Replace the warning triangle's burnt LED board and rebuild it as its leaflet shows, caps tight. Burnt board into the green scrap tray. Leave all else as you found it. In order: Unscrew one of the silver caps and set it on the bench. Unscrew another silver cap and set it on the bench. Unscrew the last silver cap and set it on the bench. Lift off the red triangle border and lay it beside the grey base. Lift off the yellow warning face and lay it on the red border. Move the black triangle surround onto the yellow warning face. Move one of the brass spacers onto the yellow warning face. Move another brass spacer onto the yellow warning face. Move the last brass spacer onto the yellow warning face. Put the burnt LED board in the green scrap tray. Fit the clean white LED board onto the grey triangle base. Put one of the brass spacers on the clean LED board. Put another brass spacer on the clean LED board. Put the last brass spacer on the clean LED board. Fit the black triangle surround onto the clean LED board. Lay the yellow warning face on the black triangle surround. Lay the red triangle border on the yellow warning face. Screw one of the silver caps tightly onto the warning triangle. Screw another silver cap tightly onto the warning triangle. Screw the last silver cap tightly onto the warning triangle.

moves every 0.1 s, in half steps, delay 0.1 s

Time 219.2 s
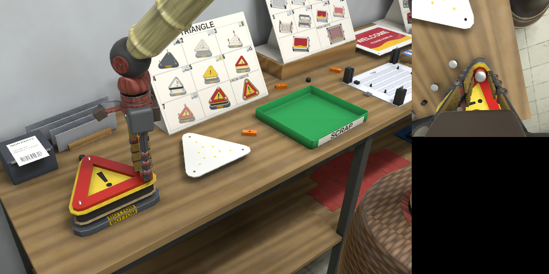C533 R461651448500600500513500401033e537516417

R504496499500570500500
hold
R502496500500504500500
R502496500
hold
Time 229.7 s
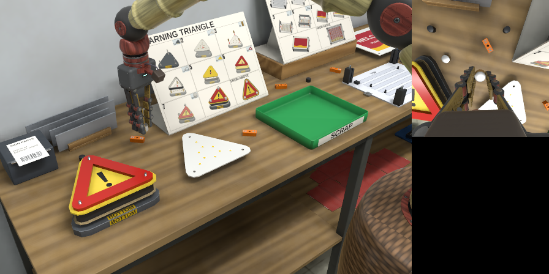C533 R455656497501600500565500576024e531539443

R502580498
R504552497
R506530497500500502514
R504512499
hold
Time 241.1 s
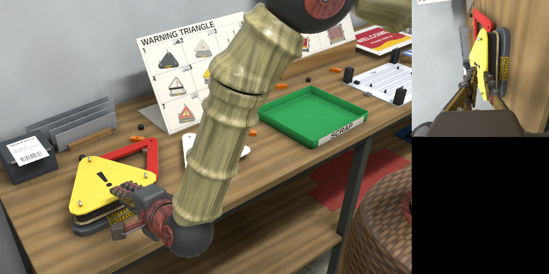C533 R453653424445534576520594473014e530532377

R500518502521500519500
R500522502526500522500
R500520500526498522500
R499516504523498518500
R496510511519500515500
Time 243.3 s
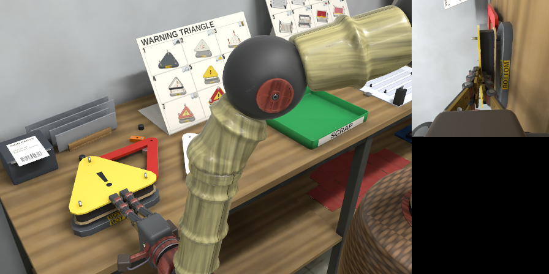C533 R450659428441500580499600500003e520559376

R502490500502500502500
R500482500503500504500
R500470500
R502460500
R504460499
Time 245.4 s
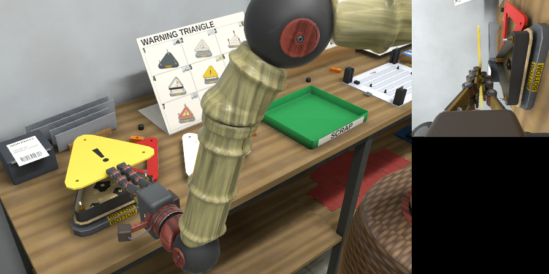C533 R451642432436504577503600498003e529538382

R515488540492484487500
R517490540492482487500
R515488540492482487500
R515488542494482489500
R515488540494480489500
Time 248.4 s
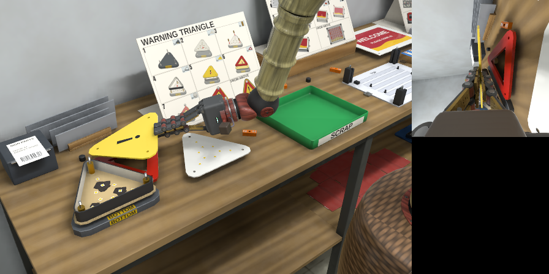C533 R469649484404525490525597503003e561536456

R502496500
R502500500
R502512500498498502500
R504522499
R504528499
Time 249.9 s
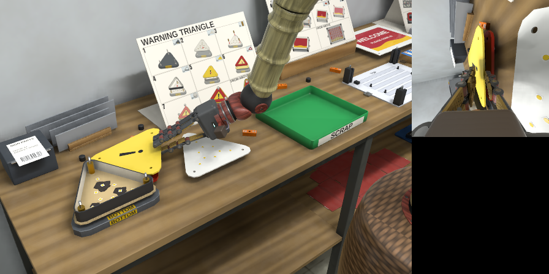C533 R469661484414550491550587504022e557532454

R504524499504500473500
R506516501501500482500
R510504500502500487500
R518490501
R520476501501500496500
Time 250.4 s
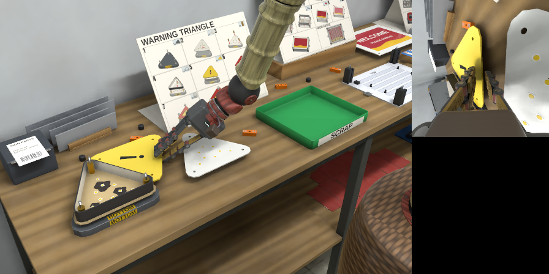C533 R470666485424565492565576506022e556529452

R520470501
R514470502
R508478501
hold
hold
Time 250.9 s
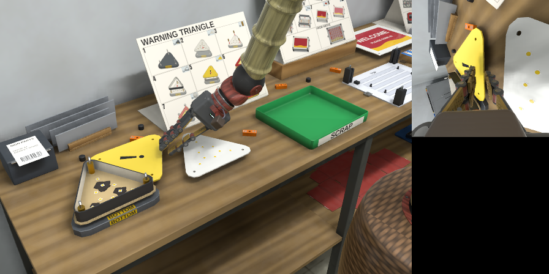C533 R473661485425566492566575507022e559524450

hold
R502482500504500501500
R502464500512498500500
R500440498522498498500
R499432496528498497500
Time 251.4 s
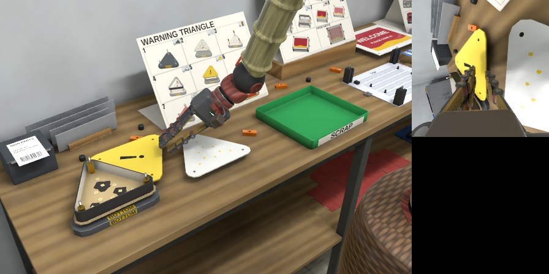C533 R473658485425566494566575510022e560522448

R500448498522498498500
hold
hold
Re475488522
R502496498500500500503
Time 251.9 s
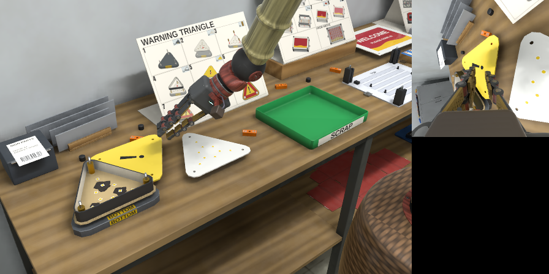C533 R473649485427568503567572521022e562514441

R494480491518498497503
R481460483540496495503
R471460474552494493500
R470478469551494491500
R471494470549494490500
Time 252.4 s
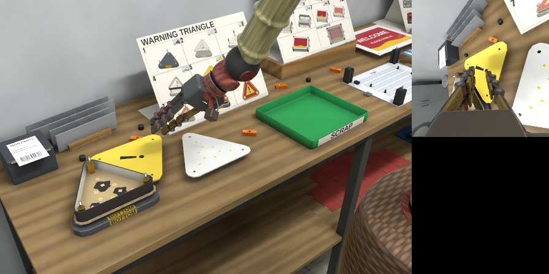C533 R468643481429568519568560541025e564512426

R467498471544492486500
R466498469540490483500
R466498465526482471500
R467498463509476460500
R464496468500474453500
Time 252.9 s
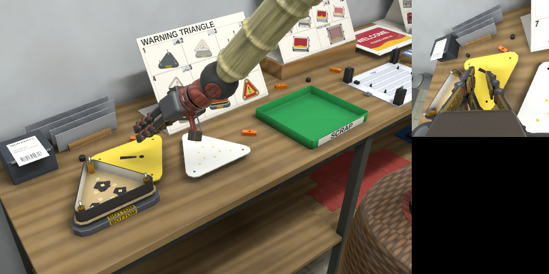C533 R459644474436569534570534562025e566521413

R464502468494472450500
R465504461489470447500
R464500453484464444500
R466496457485466450500
R474496466486470454500
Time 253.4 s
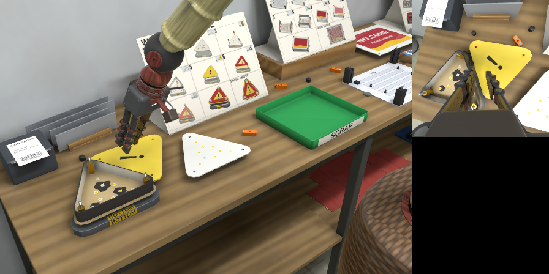C533 R449644465469594515560507580025e542512420

R480506475487472458500
R485526482486474464500
R494534491490482475500
R502530498493488485500
R504514499
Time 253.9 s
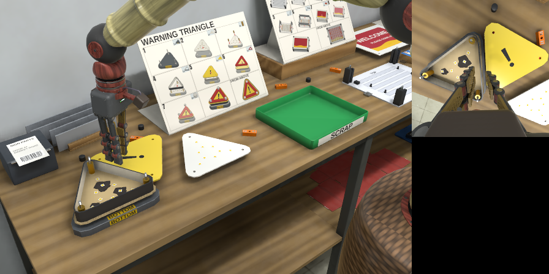C533 R444649460498600501542500591025e528526423

Re490536504
R504498499500500500500
hold
hold
R500506502
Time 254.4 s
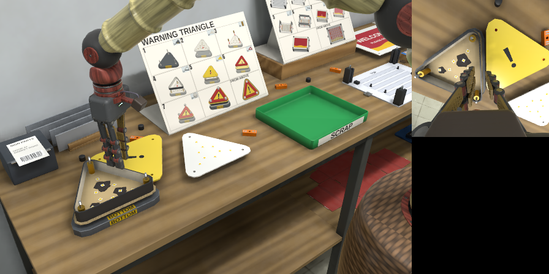C533 R444651460500600500541500591025e527528423

R500518502
R502530500
R502536500
R502530500
R504522499500500500475
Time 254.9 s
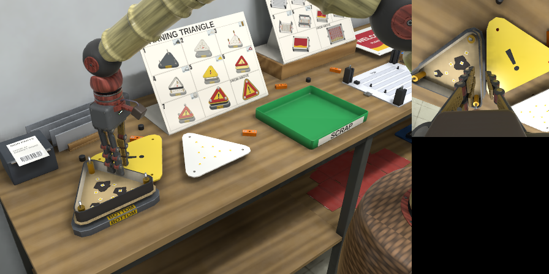C533 R444658460500600500541500591025e525533425

R504510499
R504502499
Re500520500
hold
hold
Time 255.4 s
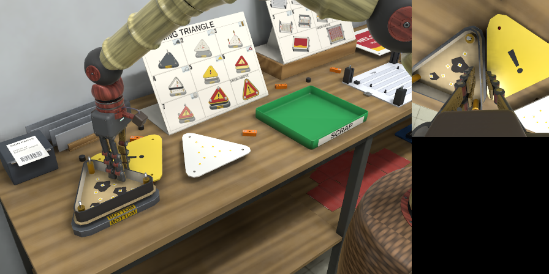C533 R444661460500600500541500591024e525534425

hold
hold
hold
hold
hold
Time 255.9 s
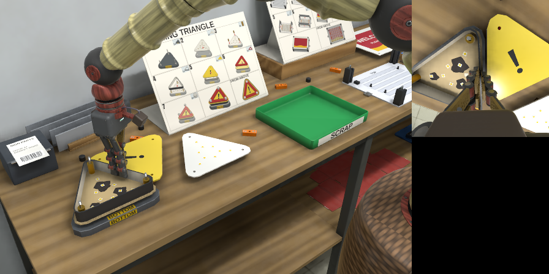C533 R444661460500600500541500591002e525534425

hold
hold
R504496499
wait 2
R504486499
R504472499
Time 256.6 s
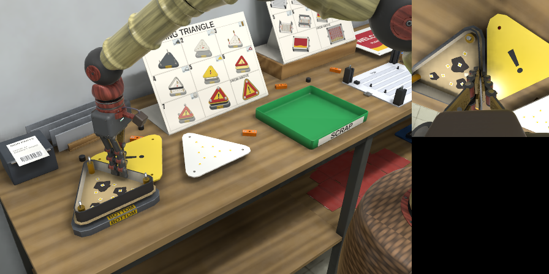C533 R444661460500600500541500591002e525534425

R502450500
R502436500
R502440500
R504458499
R504476499
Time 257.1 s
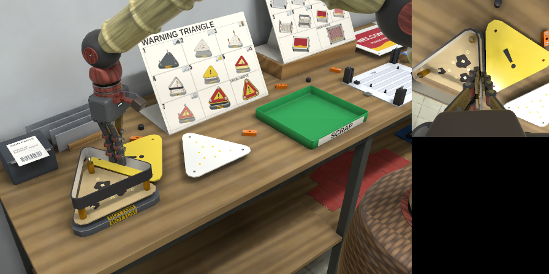C533 R444649460500600500541500591002e528527423

hold
R502496500
hold
R504494499
R507482503500506502500
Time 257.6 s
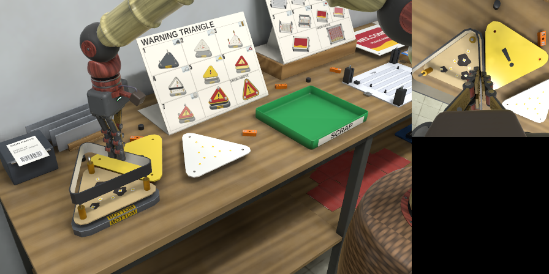C533 R444648460501600500541500591002e529527423

R512472510500514502500
R525474526500532500500
R540484544500552500500
R555494564500576500500
R564496576500592502500
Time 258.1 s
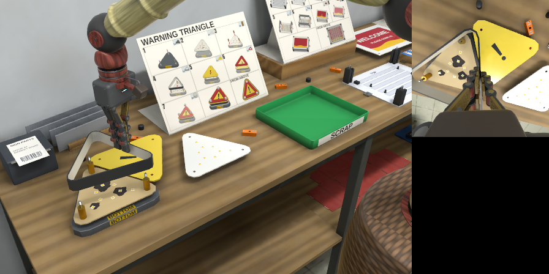C533 R450644467500600500565500576002e534523427

R566496576500594502500
R560502567500584500500
R543522548500560500500
R527548530500538500500
R515570514500518500500
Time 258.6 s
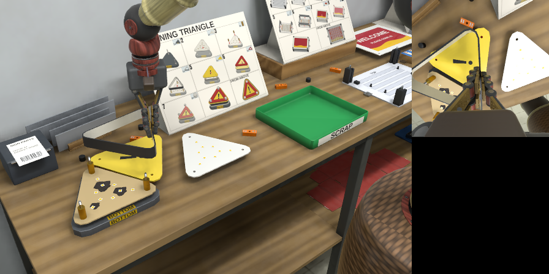C533 R464647483499600500599501515002e539523435

R505572503
R504556497502500500500
R504532497502500502518
R504510499
R504502499
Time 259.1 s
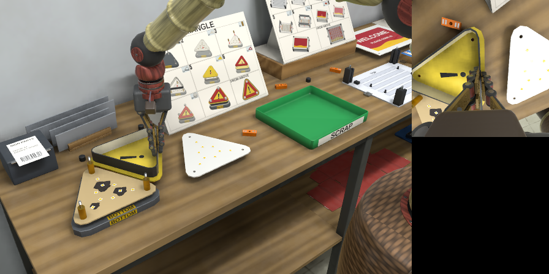C533 R465662484499600500600501510002e536530437

hold
hold
hold
hold
hold
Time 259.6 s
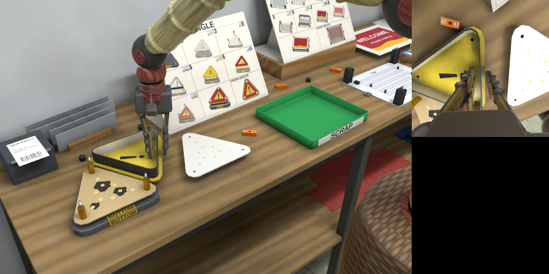C533 R465663485499600500600501510024e536530437

hold
R502480500
R502460500
R502430500
R499414496500498500506
R482420489500492500500
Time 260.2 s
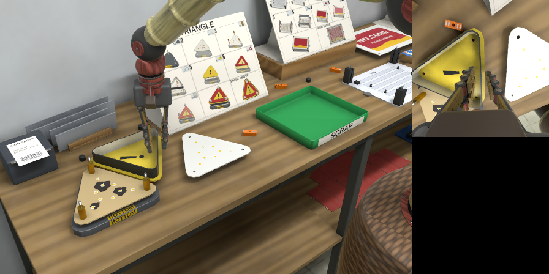C533 R465653484498600501599501510024e539523435

R462446478500484498500
R438476468500476498500
R418490461500470498500
R409498453500466500500
R404496449500464500500
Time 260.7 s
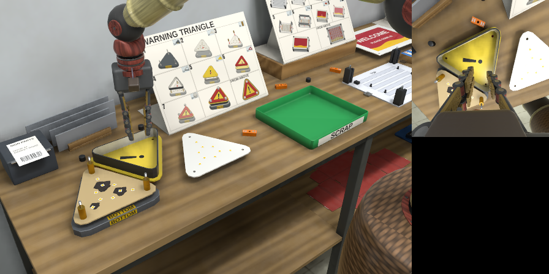C533 R449644477500600500596500529030e530528431

R408496449500464500500
R415498454498466502500
R431506463498472502500
R449514474500478502500
R473524484500488502500
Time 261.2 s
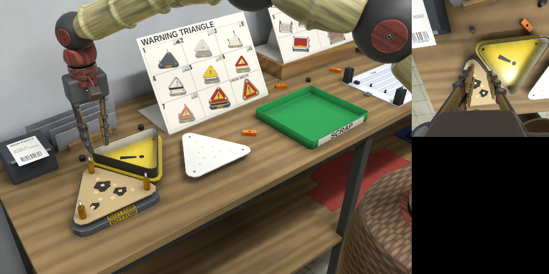C533 R427645466501600500583499555030e518543426

R490526491
R502516498
hold
hold
hold
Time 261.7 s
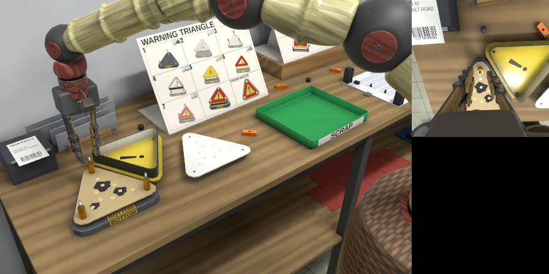C533 R424650465500600500581500558030e517546426

R504510499
R504524499500498500500
R504536499
R504538497
R504534497
